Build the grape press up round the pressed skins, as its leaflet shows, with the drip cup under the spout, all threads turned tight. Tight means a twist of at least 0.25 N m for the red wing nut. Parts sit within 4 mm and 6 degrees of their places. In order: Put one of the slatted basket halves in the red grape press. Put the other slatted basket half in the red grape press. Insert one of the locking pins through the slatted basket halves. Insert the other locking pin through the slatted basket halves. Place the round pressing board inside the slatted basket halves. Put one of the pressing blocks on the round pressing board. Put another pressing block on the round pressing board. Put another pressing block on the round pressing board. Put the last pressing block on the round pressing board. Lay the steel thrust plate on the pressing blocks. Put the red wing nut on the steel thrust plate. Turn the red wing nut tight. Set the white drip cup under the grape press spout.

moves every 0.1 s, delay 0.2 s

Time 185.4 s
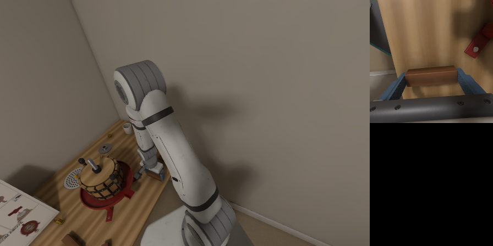C543 R455690346500600500409500541094e472542327

R500453499
R499444500500501500500
R497439499500503500500
R492437497499508499500
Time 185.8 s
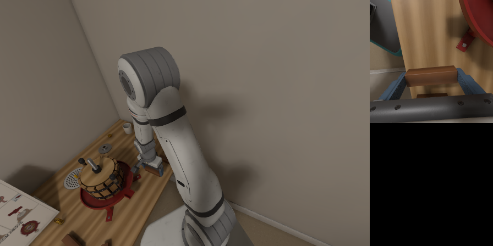C543 R455674346500600500409500541094e480533318

R487439494499513499500
R479443491500520500500
R473448488500527500500
R467458485500533500500
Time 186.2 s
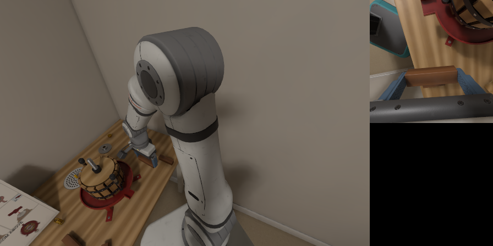C543 R449644344500600500419500558094e498522296

R462467484500537500500
R460476483500538500500
R460483482499539501500
R461489482499540501500
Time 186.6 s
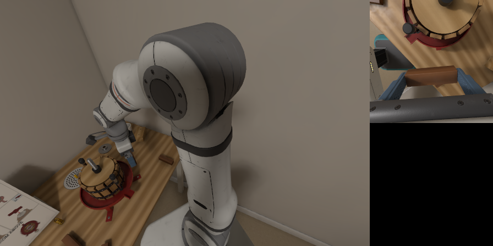C543 R434628336501600501459500591094e498521291

R461492482500539500500
R464497483500536500500
R469503485500531501500
R478510490500523501500
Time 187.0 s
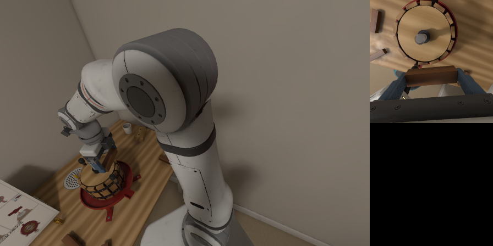C543 R417625329501600500515500599094e490523292

R485515493500516501500
R492518497500509500500
R498518499
R500511500
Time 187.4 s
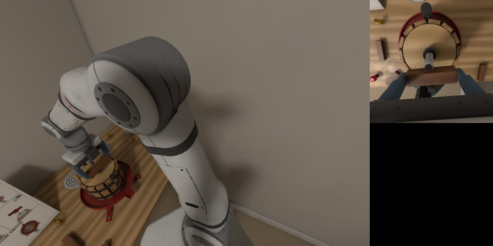C543 R410631325500600500540500591094e483525293

hold
hold
hold
hold
R501507499
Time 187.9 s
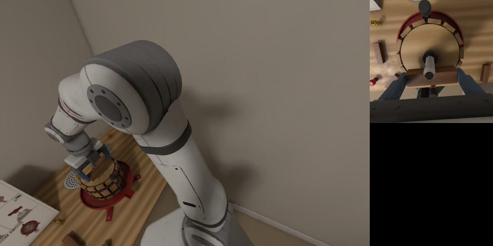C543 R410634325500600500541500591094e482525294

R502514499
R501515499
R501512500
R501507500
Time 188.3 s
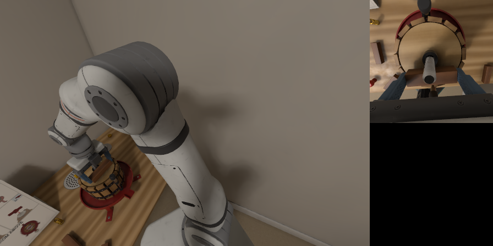C543 R410638325500600500541500591094e481526294

hold
hold
R500500500500500500511
hold
hold
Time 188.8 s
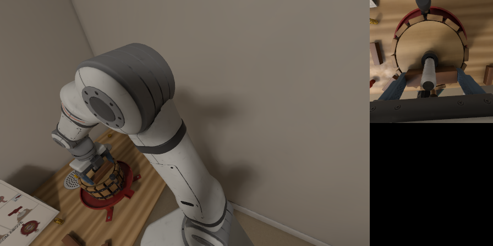C543 R410640325500600500541500591094e479527295

hold
hold
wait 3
R500491500
R500481500
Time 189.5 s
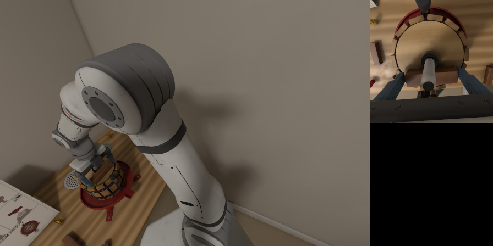C543 R410640325500600500541500591105e479527295

R500467499
R499456498500498500500
R497453494500495500500
R494457489500491500500
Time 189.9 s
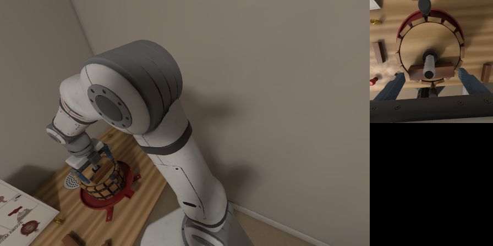C543 R410630325500600500540500592105e486524292

R491467484500487500500
R489479480500483500500
R487492474500479500500
R484503468500474500500
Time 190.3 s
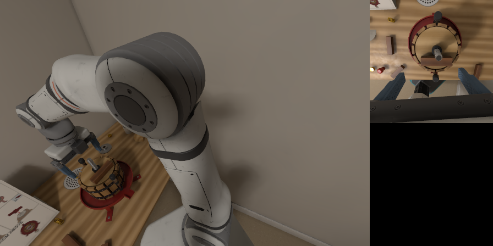C543 R407613319500600500525500597105e490522288

R480516461500468499500
R477527456499464500503
R476535455499464500500
R478539457500465500504
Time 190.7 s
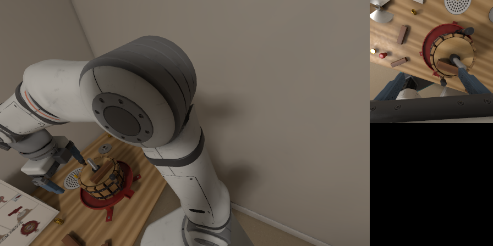C543 R401614307500600501489499599105e486523286

R479543460500466500500
R481547463499469500500
R483551467499473501500
R486554471499477501500
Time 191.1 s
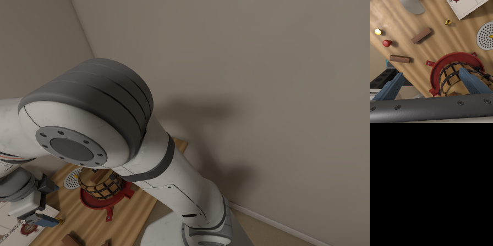C543 R390634286501600501435500576109e469530281

R489557478499482500500
R491559484500486500500
R495556490500492501500
R498549495500496501500
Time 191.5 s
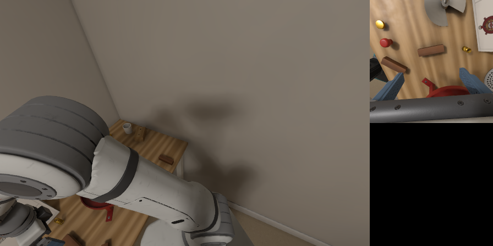C543 R384658275501600500414501552109e453541276

R500536499
R500524500
R500511500
R500503500
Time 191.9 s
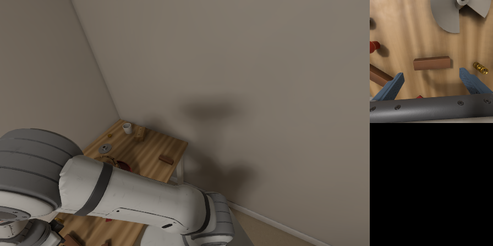C543 R384677272500600500411500546109e444549275

hold
hold
R500506500
R500513500
R499519500
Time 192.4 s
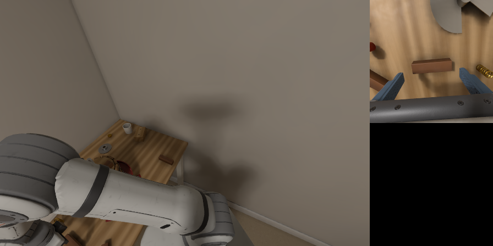C543 R383679272500600500412500547109e443550275

R499521499
R500520499
R499516499
R500509500
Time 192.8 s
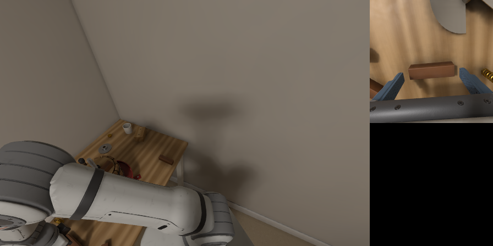C543 R383688272500600500412500547109e438555275

hold
hold
hold
R500500500499500500460
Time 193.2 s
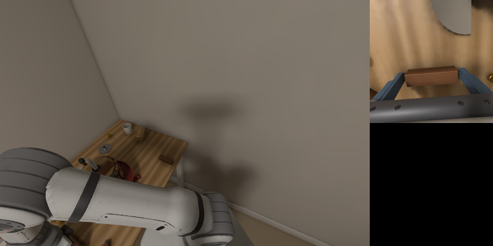C543 R383691272500600500412500547109e437556275

R500500500499500500460
R500500500500500500460
hold
R500500500500500500460
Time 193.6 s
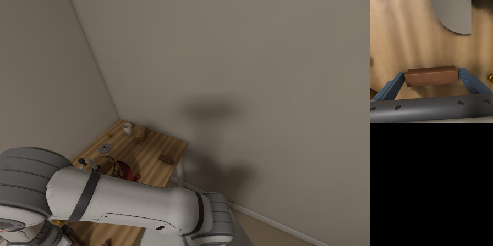C543 R383691272500600499412500547105e437556275

R500500500500500500490
R500499500500500500490
R500499500500500500490
hold
R500500500
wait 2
